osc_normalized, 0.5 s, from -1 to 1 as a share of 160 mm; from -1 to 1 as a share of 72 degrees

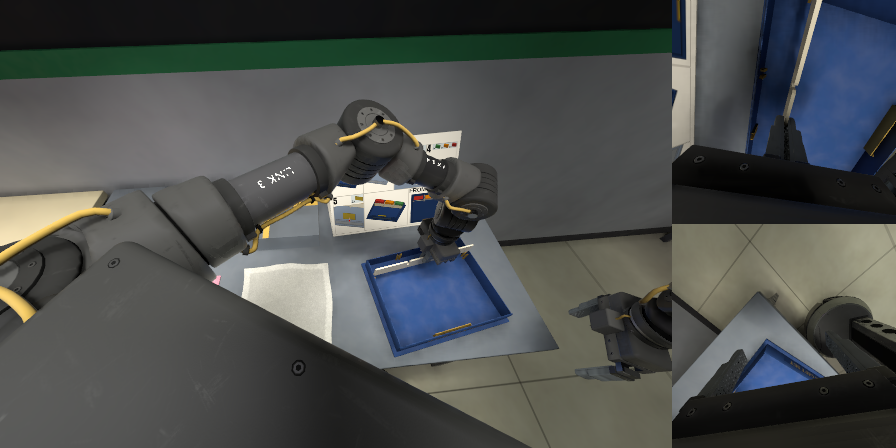R 401 -376 165, 0 0 -100, -100 0 0, 110. L 515 -68 76, 1 1 -100, -77 -64 -1, 3. Base. Head 25 54. Camera 117 30 683, 53 25 -81, 42 -91 0

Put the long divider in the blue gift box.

[0.000, 0.000, 0.000, 0.000, 0.000, 0.000, -1.00, 0.004, -0.003, -0.161, 0.000, 0.000, 0.000, 1.00, 0.000, 0.000, 0.000, 0.000, 0.000]
